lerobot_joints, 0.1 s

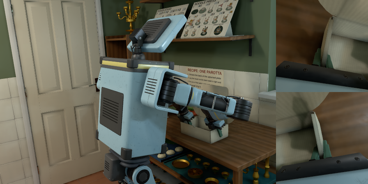R joints 78 34 -95 106 42 -73 78, 478 -127 36, 43 2 -90, 6 -100 1, 9. L joints 77 31 -96 106 40 -76 87, 466 112 26, 44 2 -90, 5 -100 0, 9. Torso joints 510. Base. Camera -679 -1137 650, 50 84 -21, 85 -53 -7
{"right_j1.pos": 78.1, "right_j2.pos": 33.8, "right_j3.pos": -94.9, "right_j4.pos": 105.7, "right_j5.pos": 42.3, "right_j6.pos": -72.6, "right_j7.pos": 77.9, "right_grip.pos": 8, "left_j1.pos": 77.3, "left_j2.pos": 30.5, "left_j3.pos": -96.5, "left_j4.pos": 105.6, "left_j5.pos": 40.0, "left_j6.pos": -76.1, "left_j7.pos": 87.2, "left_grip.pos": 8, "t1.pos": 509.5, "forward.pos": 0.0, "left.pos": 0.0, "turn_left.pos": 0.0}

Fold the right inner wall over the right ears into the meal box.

{"right_j1.pos": 77.5, "right_j2.pos": 33.5, "right_j3.pos": -95.2, "right_j4.pos": 104.8, "right_j5.pos": 41.5, "right_j6.pos": -72.1, "right_j7.pos": 77.8, "right_grip.pos": 8, "left_j1.pos": 77.3, "left_j2.pos": 30.5, "left_j3.pos": -96.7, "left_j4.pos": 105.5, "left_j5.pos": 39.7, "left_j6.pos": -76.1, "left_j7.pos": 87.0, "left_grip.pos": 6, "t1.pos": 508.9, "forward.pos": -0.1, "left.pos": 0.0, "turn_left.pos": 0.0}
